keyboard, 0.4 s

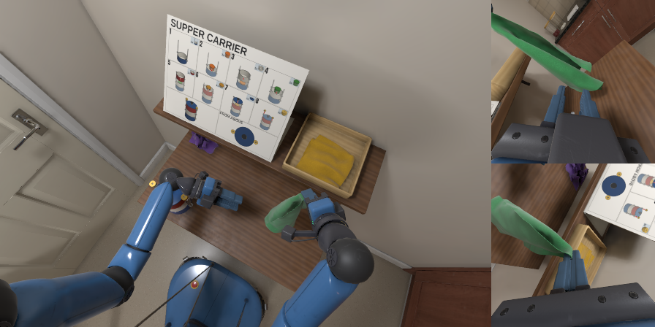R 173 604 172, -8 69 72, -32 -70 64, 2. L -17 782 196, 92 30 -26, -39 83 -40, 28. Base. Camera 1037, 2 92 40, 100 -2 0

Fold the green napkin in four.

L> a1 f6 w4 k12 q2 j4 z3
